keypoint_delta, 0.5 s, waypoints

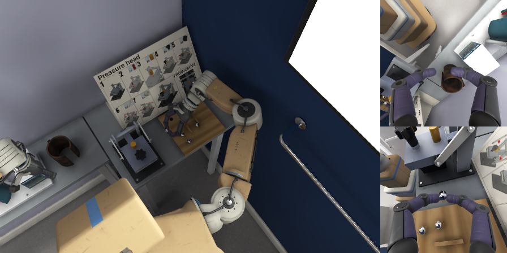R -97 1185 513, -59 68 -43, -40 22 89, 11, tips 0 -15 130, 0 13 131. L -504 1057 293, 0 100 1, -98 0 19, 27, tips 0 22 130, 0 -22 131. Base. Camera 2080, 0 91 41, 100 0 0

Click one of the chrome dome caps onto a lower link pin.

R485566493446348477451354451t500514491i500479486 L500500500504500499495500501t500500500i500501500 B500500500
